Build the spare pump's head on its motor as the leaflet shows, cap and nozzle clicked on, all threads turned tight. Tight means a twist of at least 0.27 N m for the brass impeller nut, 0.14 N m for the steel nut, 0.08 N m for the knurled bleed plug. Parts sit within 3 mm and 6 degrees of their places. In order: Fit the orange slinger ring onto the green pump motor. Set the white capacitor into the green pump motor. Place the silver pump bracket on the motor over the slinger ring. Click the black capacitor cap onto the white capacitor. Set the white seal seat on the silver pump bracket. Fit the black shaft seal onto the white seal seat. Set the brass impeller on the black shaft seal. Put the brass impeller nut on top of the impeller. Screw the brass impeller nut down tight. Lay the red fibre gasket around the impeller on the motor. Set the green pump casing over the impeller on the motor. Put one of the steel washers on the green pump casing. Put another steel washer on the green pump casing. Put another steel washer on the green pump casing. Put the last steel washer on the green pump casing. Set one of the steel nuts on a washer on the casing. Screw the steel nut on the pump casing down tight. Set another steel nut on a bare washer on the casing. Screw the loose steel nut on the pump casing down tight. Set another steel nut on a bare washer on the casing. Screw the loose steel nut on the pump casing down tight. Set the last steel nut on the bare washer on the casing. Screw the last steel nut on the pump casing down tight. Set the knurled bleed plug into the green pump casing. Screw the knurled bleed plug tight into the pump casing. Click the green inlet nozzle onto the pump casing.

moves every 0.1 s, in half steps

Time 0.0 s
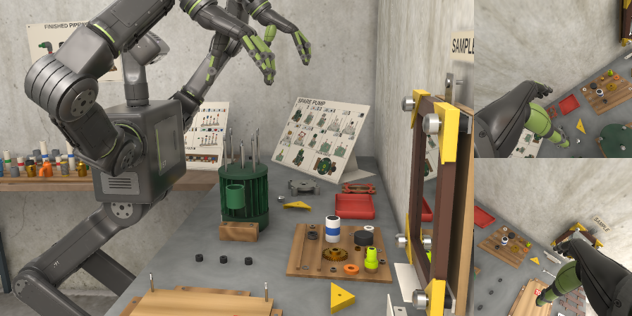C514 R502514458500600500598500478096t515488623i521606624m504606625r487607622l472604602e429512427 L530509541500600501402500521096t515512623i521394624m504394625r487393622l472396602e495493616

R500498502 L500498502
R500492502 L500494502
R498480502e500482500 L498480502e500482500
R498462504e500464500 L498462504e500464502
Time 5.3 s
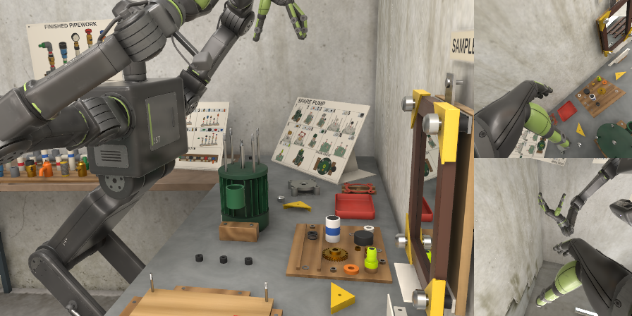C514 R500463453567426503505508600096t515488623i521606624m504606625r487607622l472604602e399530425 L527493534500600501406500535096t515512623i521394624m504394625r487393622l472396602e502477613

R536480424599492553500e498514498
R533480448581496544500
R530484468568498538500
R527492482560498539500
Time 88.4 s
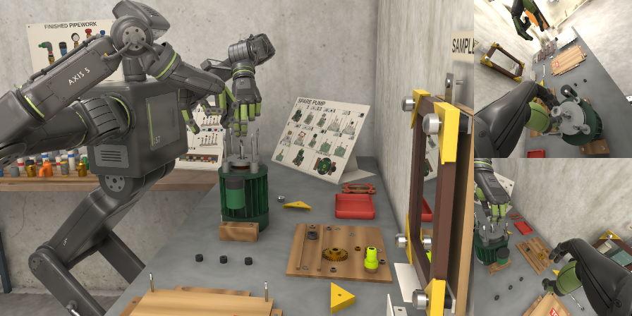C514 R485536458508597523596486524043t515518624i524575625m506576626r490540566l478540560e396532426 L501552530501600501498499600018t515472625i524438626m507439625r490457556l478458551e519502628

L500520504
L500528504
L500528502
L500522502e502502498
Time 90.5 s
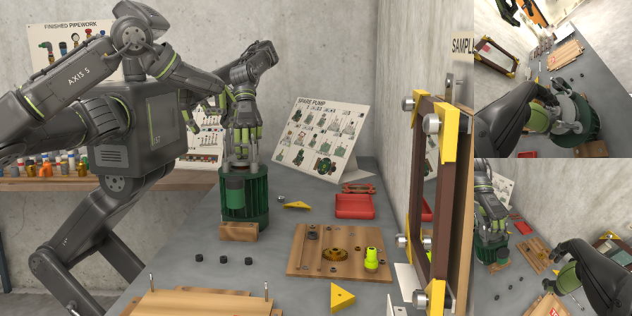C514 R485536458508597523596486524043t515518624i524575625m506576626r490540566l478540560e396532426 L502568530502600500498500600018t515472625i524438626m507439625r490457556l478458551e522508627

Lt500501500i500499500m500499500
Lt500503500i500497500m500497500
Lt501505500i500494500m500495500
L500500502t501507499i500490499m500491499r500502504l501501504
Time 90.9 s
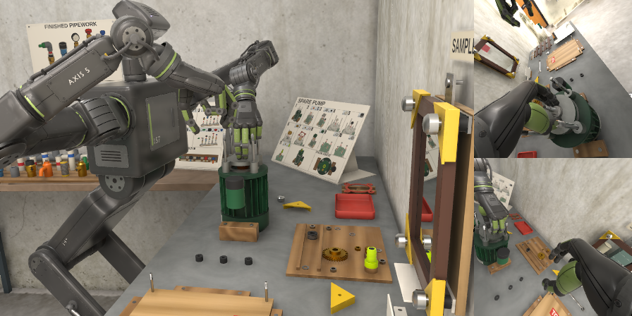C514 R485536458508597523596486524043t515518624i524575625m506576626r490540566l478540560e396532426 L502568530502600500498500600023t514474625i524436626m507436625r490457556l478458551e522508627

Lt501507500i499490499m500493500r500501503l500501503
Li499492499m500496500r500502507l501502506
L500496502t500503500i500498500r500501504l500501503
L500482502i500502500r500500504l500500503
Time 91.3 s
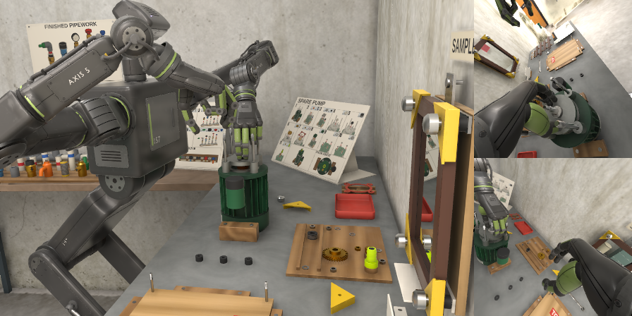C514 R485536458508597523596486524043t515518624i524575625m506576626r490540566l478540560e396532426 L502567530501600501498499600037t515480624i524426625m507429625r490459562l478461556e522508627

L500464502t500499500i500504501r500500502l500500502
L500438502t500497500i500503500r500500502e484472507
L502416502t500498500i500499500r500501503l501501502
L512408495t500498500i500499500m500499500r500500502l501500501
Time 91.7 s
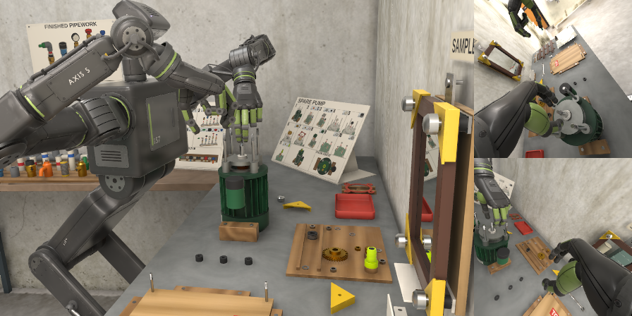C514 R485536458508597523596486524043t515518624i524575625m506576626r490540566l478540560e396532426 L502553530501600500498500600034t515479624i524429625m507429625r490459565l478461559e520503628

L527414484500502498500r500501501l501500501
L558430465500508498500
L583454447500512500500e519508447
L591500443500514502500e527524438
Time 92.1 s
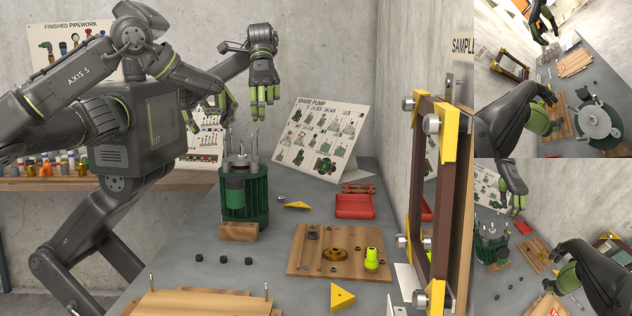C514 R485536458508597523596486524043t515518624i524575625m506576626r490540566l478540560e396532426 L515541521501600500505499600034t515478624i523428626m507428625r490460566l479461559e521502621

L583542445500516500500e531542442
L566580458498518500500e534562454
L549600471498518500500e528566466
L541612478500516498500e524568469
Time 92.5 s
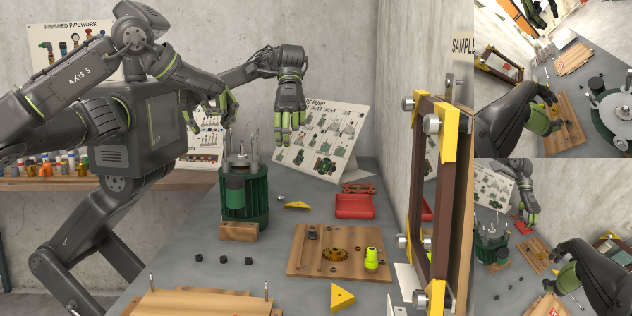C514 R486536458508597523596486524043t515518624i524575625m506576626r490540566l478540560e396532426 L528559512500600501518499598034t515478624i523428626m507428625r490460566l479461559e527513611

L539612478500516498500e520570467
L539612476498516498500e518574461
L539612476498514500500e512574463
L539610476500512500500
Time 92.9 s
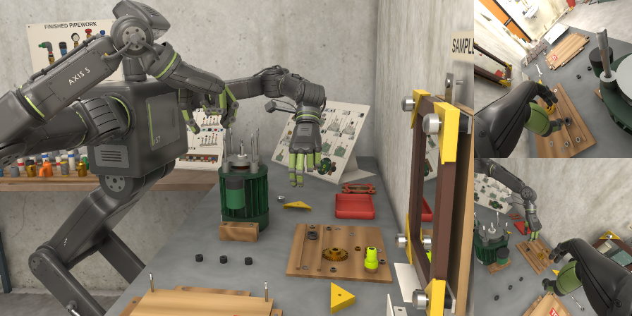C514 R486536458508597523596486524043t515518624i524575625m506576626r490540566l478540560e396532426 L537583506500600500529500596034t515478624i523428626m507428625r490460566l479461559e531529603

L537608478500512498500
L529592480500510498500
L521574487498506498500
L512554493e497530478
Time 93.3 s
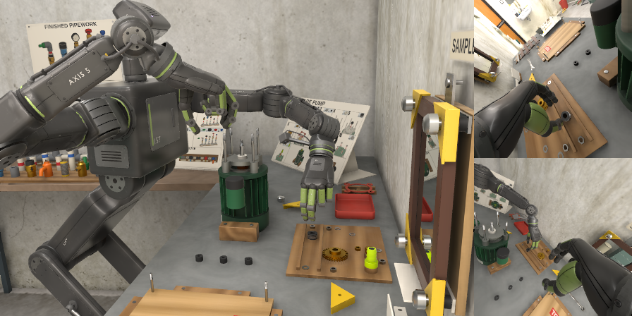C514 R486536458508597523596486524043t515518624i524575625m506576626r490540566l478540560e396532426 L543602502500600500535500594034t515478624i523428626m507428625r490460566l479461559e531543595

L504536500
L500516502500500500500
hold
hold
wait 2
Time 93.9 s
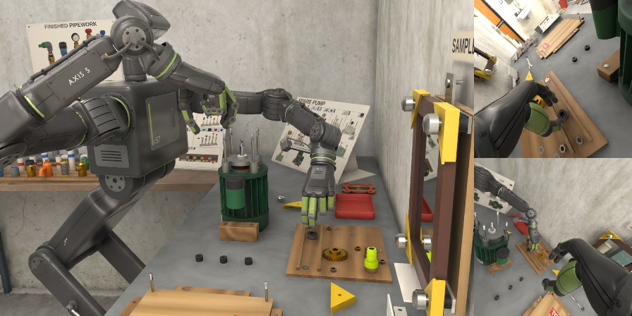C514 R486536458508597523596486524043t515518624i524575625m506576626r490540566l478540560e396532426 L543606502500600500535500594034t515478624i523428626m507428625r490460566l479461559e530546593

L500510504
L502524502
L500532502
L500528502
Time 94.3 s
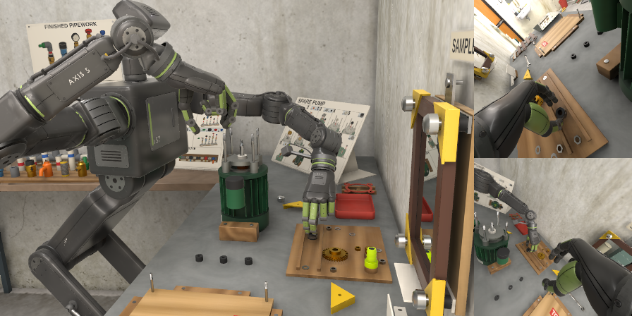C514 R486536458508597523596486524043t515518624i524575625m506576626r490540566l478540560e396532426 L544610502500600500535500594034t515478624i523428626m507428625r490460566l479461559e530548593

L498526502
L498520502
L498510502
hold
